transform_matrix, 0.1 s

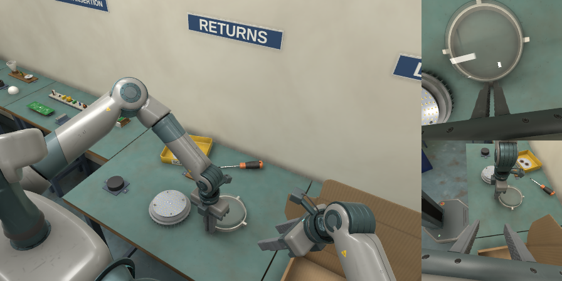R 422 -347 271, 15 56 -82, 97 -25 0, 60. L 506 -100 17, 0 0 -100, -8 -100 0, 9. Base. Camera -49 -470 968, 65 42 -63, 54 -84 -1
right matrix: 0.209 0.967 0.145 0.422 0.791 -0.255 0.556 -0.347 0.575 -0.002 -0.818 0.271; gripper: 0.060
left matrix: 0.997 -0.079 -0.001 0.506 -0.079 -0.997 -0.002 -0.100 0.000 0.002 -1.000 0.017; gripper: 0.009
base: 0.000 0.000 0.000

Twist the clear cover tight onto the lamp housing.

left matrix: 0.997 -0.075 -0.001 0.506 -0.075 -0.997 -0.001 -0.099 -0.001 0.001 -1.000 0.037; gripper: 0.000
